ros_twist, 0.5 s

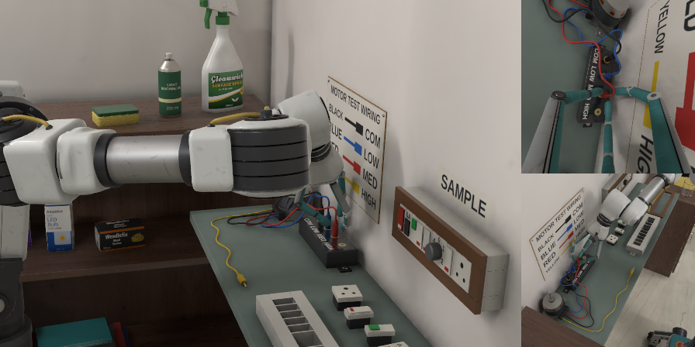R 659 -37 74, 41 33 -85, 88 -41 26, 23, tips 0 -18 200, 16 9 199, -15 9 200. Camera -2 -1329 673, 34 88 -33, 93 -35 2

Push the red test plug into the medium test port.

twist: {linear: {x: -0.072, y: -0.025, z: 0.049}, angular: {x: -0.20, y: 0.13, z: 0.07}}
gripper: {position: 0.024}
thumb: {thumb_x: 0.000, thumb_y: 0.000, thumb_z: 0.000}
index: {index_x: 0.000, index_y: 0.000, index_z: 0.000}
middle: {middle_x: 0.000, middle_y: 0.000, middle_z: 0.000}
